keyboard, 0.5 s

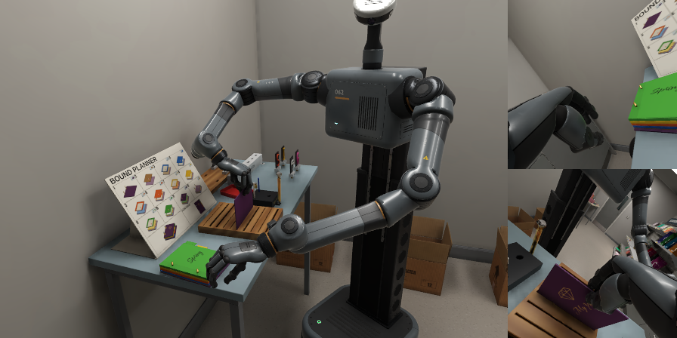R -63 501 1111, 10 99 -3, 95 -10 -31, 0, tips 16 42 123, 24 54 124, 6 54 124, -13 40 59. L -113 561 710, -50 86 -4, 83 50 27, 26, tips 17 -26 124, 25 -68 125, 6 -68 125, -14 -68 121. Base. Camera 639, -2 35 94, 100 5 0

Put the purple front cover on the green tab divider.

R> a14 r40 s43 ring 0 1 -2 L> x1
